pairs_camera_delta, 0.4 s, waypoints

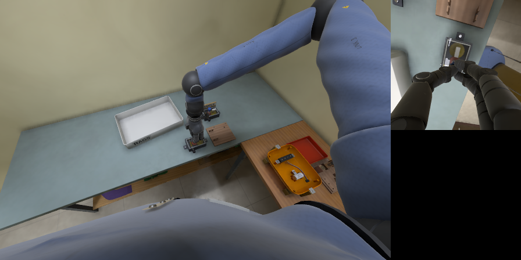R -4 40 808, 0 55 83, 51 72 -47, 0, tips 0 -7 176, 15 6 178, -15 6 178. Base. Head 3 57. Camera 1615, 0 -55 -84

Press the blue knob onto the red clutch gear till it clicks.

position x=+0 y=-1 z=+0 rotation rx=-0.1 ry=+0.2 rz=+0.5 thumb thumb_x=+0 thumb_y=+5 thumb_z=-2 index index_x=+0 index_y=-5 index_z=-2 middle middle_x=+0 middle_y=-4 middle_z=-2 | base forward=+0 left=+0 turn_left=+0.0 | head pan=+0.2 tilt=-0.1
